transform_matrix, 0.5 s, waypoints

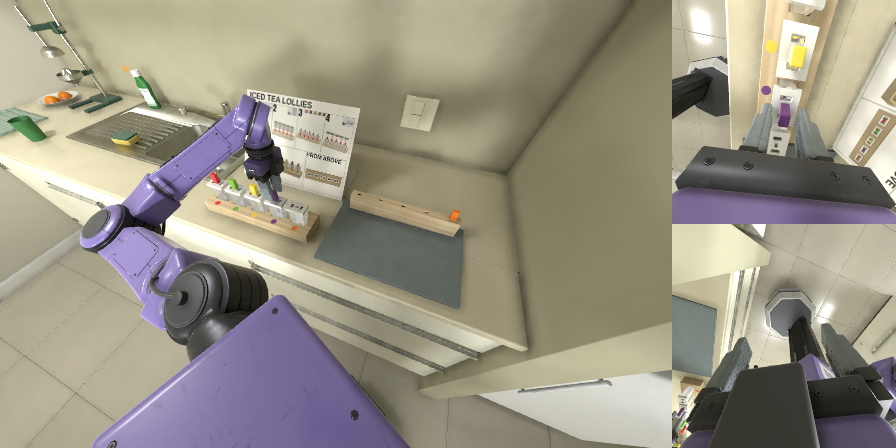R 327 -232 319, 0 0 -100, -57 -82 0, 94. L 306 529 134, 0 0 -100, 91 41 0, 32. Head 46 50. Camera 103 56 565, 44 47 -77, 72 -69 0
right matrix: 0.820 -0.572 0.000 0.327 -0.572 -0.820 0.004 -0.232 -0.002 -0.003 -1.000 0.319; gripper: 0.094
left matrix: -0.408 0.913 0.003 0.306 0.913 0.408 -0.003 0.529 -0.004 0.001 -1.000 0.134; gripper: 0.032
head: 0.809 0.872

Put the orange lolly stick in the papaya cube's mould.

right matrix: 0.820 -0.572 0.000 0.327 -0.572 -0.820 0.004 -0.233 -0.002 -0.003 -1.000 0.319
left matrix: -0.408 0.913 0.001 0.351 0.913 0.408 -0.005 0.479 -0.005 -0.001 -1.000 0.167
